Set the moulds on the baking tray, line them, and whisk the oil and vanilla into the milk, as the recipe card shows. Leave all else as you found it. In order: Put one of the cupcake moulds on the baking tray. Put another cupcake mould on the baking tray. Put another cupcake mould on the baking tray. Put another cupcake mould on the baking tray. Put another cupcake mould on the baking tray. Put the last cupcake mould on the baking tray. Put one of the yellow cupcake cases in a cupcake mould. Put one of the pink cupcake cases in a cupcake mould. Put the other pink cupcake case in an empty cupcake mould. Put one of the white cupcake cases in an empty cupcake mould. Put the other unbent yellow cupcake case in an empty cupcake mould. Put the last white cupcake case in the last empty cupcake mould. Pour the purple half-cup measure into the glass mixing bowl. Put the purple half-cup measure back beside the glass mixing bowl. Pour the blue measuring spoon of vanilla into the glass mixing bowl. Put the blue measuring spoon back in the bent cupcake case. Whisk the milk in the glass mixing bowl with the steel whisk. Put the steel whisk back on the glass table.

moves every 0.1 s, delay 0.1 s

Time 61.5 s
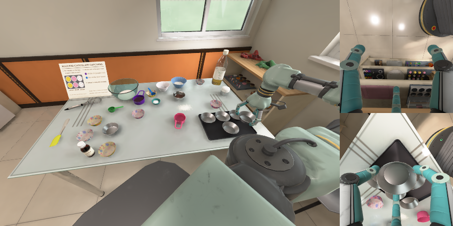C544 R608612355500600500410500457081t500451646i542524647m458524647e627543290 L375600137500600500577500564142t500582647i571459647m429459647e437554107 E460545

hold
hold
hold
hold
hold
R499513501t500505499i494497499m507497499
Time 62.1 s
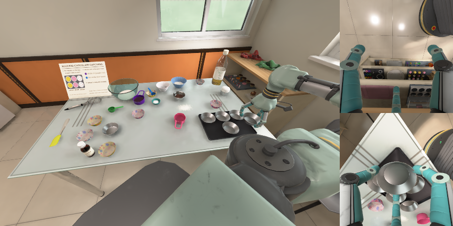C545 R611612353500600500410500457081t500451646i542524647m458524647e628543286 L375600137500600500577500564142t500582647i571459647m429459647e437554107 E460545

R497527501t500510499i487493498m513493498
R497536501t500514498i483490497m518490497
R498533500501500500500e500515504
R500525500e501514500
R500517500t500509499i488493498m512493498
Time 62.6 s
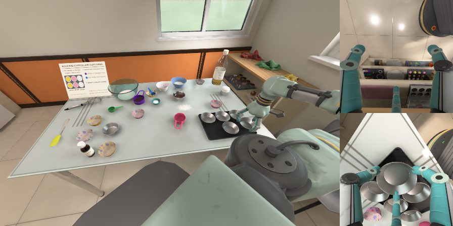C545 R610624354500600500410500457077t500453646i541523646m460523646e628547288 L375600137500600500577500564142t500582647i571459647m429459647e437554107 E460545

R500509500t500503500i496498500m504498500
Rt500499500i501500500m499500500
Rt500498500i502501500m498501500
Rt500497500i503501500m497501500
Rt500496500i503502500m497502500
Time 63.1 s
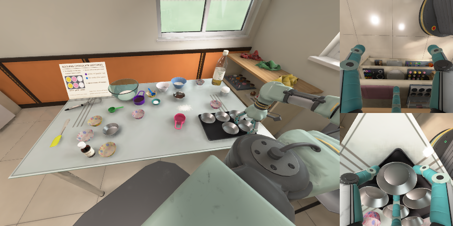C545 R610628354500600501410500457082t500451646i543524646m458525647e628551288 L375601137500600500577500564142t500582647i571459647m429459647e437554107 E460545

Rt500492500i507504500m493504500
Rt500494500
Ri504503500
hold
Rm499500500
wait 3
R499481500
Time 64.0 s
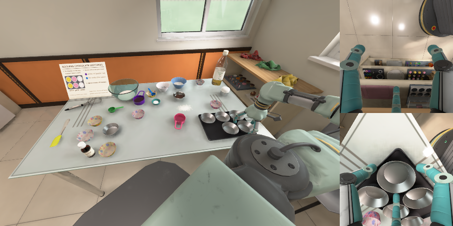C545 R610628354500600501410500457098t500443646i549529647m451528647e628551288 L375601137500600500577500564142t500582647i571459647m429459647e437554107 E460545

R496464500
R485458501500499500500
R471467503e497487508
R455482506499497500500e494493520
R444492508499497500500e491499530
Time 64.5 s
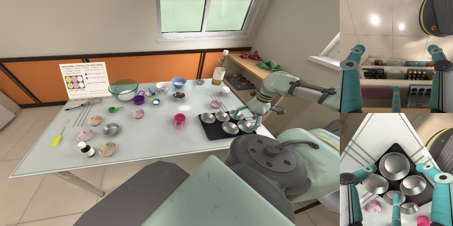C544 R606616354500600501410500456098t500443646i549529647m451528647e628545289 L375601137500600500577500564142t500582647i571459647m429459647e437554108 E460545

R437497508500496500500
R434499508500497500500
R433499506500497500500
R434499505500497501500
R434498504500496501500
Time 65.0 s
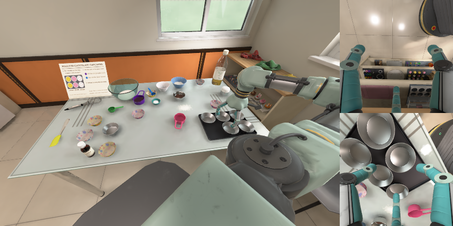C545 R579614357501600501412501452098t500443646i549529647m451528647e623544304 L375600137500600500577500564142t500582647i571459647m429459647e437554107 E460545

R435498504500496501500
R434499504500496500500
R434499504500496500500
R434499505500496500500
R435498505500496501500
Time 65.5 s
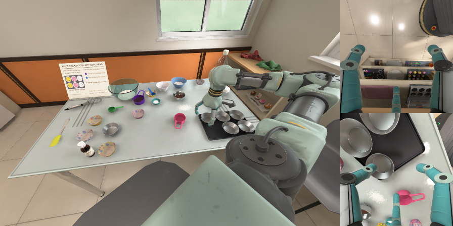C545 R550614359500600501415501447098t500443646i549529647m451528647e610549325 L375600137500600500577500564142t500582647i571459647m429459647e437554107 E460545

R435498505500496501500
R435498505500496500500e447515542
R434498504500496500500
R434498504500496500500
R435498503
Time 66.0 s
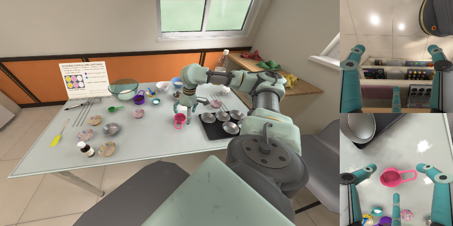C545 R520613361500600500419500442098t500443646i549529647m451528647e588557344 L375600137500600500577500564142t500582647i571459647m429459647e438554107 E460545

R436498502501497501500
R436498501501497500500
R435498500501496500500
R435498498500497500500
R435499497500497501500
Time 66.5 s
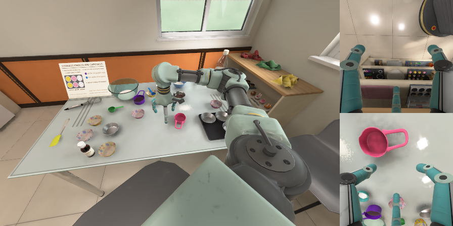C545 R491613362501600500422501438098t500443646i549529647m451528647e560560355 L375600136500600500577500564142t500582647i571459647m429459647e438554107 E460545

R436498495500497501500
R436498494
R436498492501497501500
R437499490
R437499488501497501500
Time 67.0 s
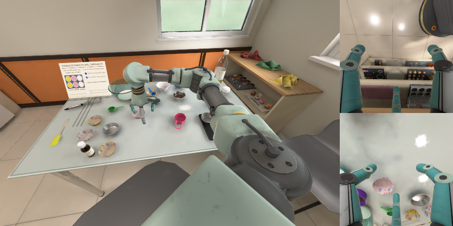C545 R462613360500600500424500435098t500443646i549529647m451528647e532560357 L375600136500600500577500564142t500582647i571459647m429459647e438554107 E460545

R438498487e435504484
R437498485500497501500
R438498483
R438499482500498500500
R442498482501498500500
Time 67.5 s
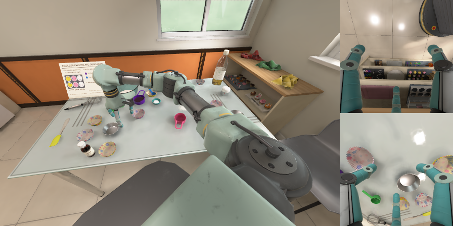C545 R433613354500600500427500432098t500443646i549529647m451528647e503561350 L376600136500600500577500564142t500582647i571459647m429459647e439554107 E460545

R461498487
R482498494
hold
hold
R502499500500500501500
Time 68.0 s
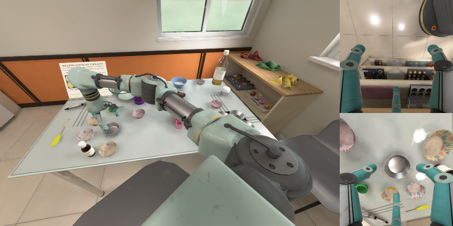C545 R418612350501600500428501430098t500443646i549529647m451528647e487559341 L376600137500600500577500564142t500582647i571459647m429459647e439554107 E460545

R501501499
R499515499500500501500
R498529500
R498538500499500501500
R499535500
